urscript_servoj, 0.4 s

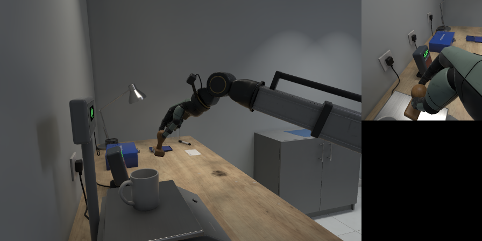R joints -45 109 130 129 2 -55 51, 586 597 297, -5 64 -76, 99 12 4, 13, tips 15 27 124, 15 65 125, 7 45 63, -10 42 56. Torso joints 592. Camera -137 729 449, 96 -25 -16, -26 -97 -3
servoj([-0.7862, 1.9078, 0.130, 0.129, 0.0273, -0.9657, 0.8898])
rq_move(219)
set_thumb([0.015, 0.027, 0.124])
set_index([0.015, 0.065, 0.125])
set_middle([0.007, 0.045, 0.063])
set_ring([-0.010, 0.042, 0.056])
set_torso([0.592])

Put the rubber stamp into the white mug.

servoj([-0.8865, 1.8813, 0.123, 0.123, 0.0522, -0.8996, 0.8946])
rq_move(255)
set_thumb([0.016, 0.041, 0.120])
set_index([0.017, 0.052, 0.121])
